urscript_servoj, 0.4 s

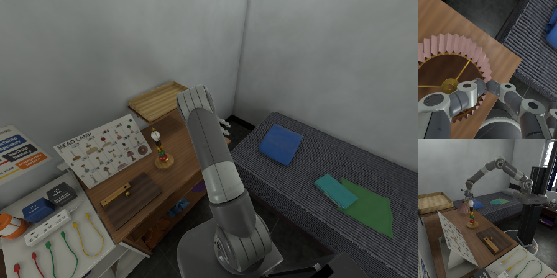R joints 0 52 -22 82 -9 42 102, 721 -247 897, 14 -32 -94, -60 -78 17, 0, tips 0 -14 175, 30 113 167, 0 8 177, -30 111 168. Torso joints 780. Base. Camera 13 122 1649, 62 -29 -73, -43 -90 0
servoj([-0.0052, 0.9013, -0.3920, 1.4320, -0.1573, 0.7306, 1.7756])
rq_move(255)
set_thumb([0.000, -0.014, 0.175])
set_index([0.030, 0.113, 0.167])
set_middle([0.000, 0.008, 0.177])
set_ring([-0.030, 0.111, 0.168])
set_torso([0.780])
set_base([0.000, 0.000, 0.0000])

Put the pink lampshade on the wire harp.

servoj([-0.0377, 0.7656, -0.4322, 1.4160, -0.2134, 0.9089, 1.6960])
set_thumb([0.000, -0.003, 0.170])
set_index([0.030, 0.099, 0.175])
set_middle([0.000, -0.009, 0.169])
set_ring([-0.030, 0.106, 0.172])
set_base([0.000, 0.000, 0.0003])
